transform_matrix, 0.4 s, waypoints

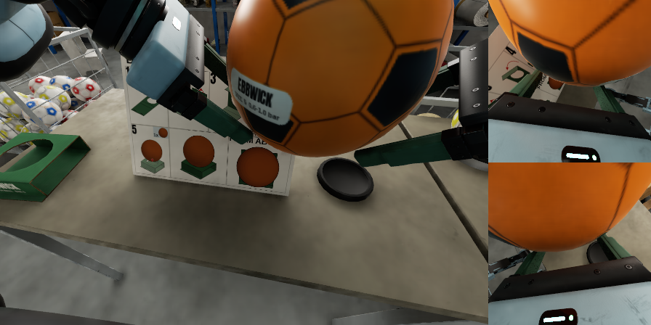R 433 -139 1062, 40 54 -74, 89 -43 16, 98. L 453 43 1070, 27 -63 -73, -96 -22 -16, 98. Base. Camera 225 8 1203, 67 7 -74, 11 -99 0
right matrix: 0.231 0.887 0.399 0.433 0.720 -0.432 0.543 -0.139 0.654 0.162 -0.739 1.062; gripper: 0.098
left matrix: 0.061 -0.962 0.268 0.453 -0.748 -0.222 -0.626 0.043 0.661 -0.162 -0.733 1.070; gripper: 0.098
base: 0.000 0.000 0.000

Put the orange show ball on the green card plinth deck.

right matrix: 0.144 0.930 0.337 0.449 0.738 -0.328 0.590 -0.089 0.659 0.164 -0.734 1.048
left matrix: 0.139 -0.932 0.335 0.449 -0.733 -0.324 -0.597 0.092 0.665 -0.162 -0.729 1.055
